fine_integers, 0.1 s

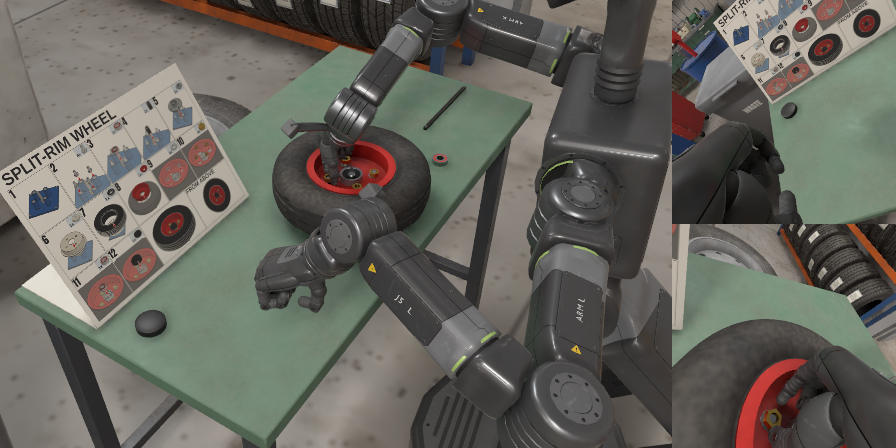R 491 6 83, 0 1 -100, 58 -82 0, 12, tips 10 26 125, 15 62 125, 6 44 74, -10 40 66, -21 39 60. L 371 421 169, 1 0 -100, -100 0 -1, 9, tips 18 -30 106, 18 -65 108, 6 -43 74, -10 -40 66, -22 -39 59. Base. Camera 42 1039 940, 29 -69 -66, -92 -39 0
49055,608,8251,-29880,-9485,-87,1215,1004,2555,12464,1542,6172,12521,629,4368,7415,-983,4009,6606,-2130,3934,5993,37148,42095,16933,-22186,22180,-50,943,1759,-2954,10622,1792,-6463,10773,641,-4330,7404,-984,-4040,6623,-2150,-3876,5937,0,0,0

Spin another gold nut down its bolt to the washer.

49735,1852,8197,-29908,-9444,-157,680,1631,3162,12366,1514,6188,12516,676,4379,7396,-988,4018,6604,-2110,3885,5947,37184,42135,16908,-22185,22180,-51,960,1754,-2990,10630,1788,-6375,10771,638,-4332,7416,-993,-4027,6560,-2150,-3898,5866,14,13,-2
